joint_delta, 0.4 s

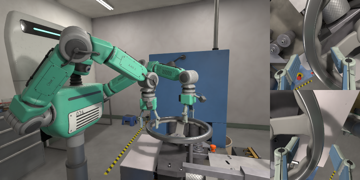R joints 140 0 47 93 -32 -60 142, 458 2 1174, 0 1 -100, -100 -9 0, 60. L joints 123 5 43 59 -39 -78 10, 633 147 1174, 0 0 -100, -41 -91 0, 60. Torso joints 411. Base. Camera 642 -699 1444, -33 93 -13, 94 33 -4

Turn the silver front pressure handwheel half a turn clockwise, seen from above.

R439619539503375436126500 L631520425727574610917500 B500500500
